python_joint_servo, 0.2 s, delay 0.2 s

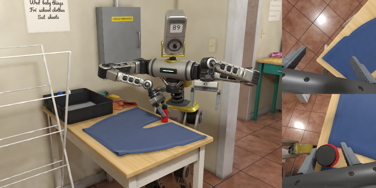R joints 93 28 -108 135 64 -43 25, 249 50 58, -2 59 -81, 100 2 0, 57. L joints 95 72 -73 113 89 -99 46, 425 330 203, 26 2 -97, 8 -100 0, 110. Torso joints 358. Base. Camera 1662 676 631, -84 -47 -28, -49 87 -1
right.servo_j([1.616, 0.482, -1.890, 2.361, 1.125, -0.742, 0.442])
right.gripper.move(0.057)
left.servo_j([1.657, 1.251, -1.279, 1.979, 1.552, -1.721, 0.799])
left.gripper.move(0.110)
torso.move(0.358)
base.move(0.000, 0.000, 0.000)

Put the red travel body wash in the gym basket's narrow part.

right.gripper.move(0.049)
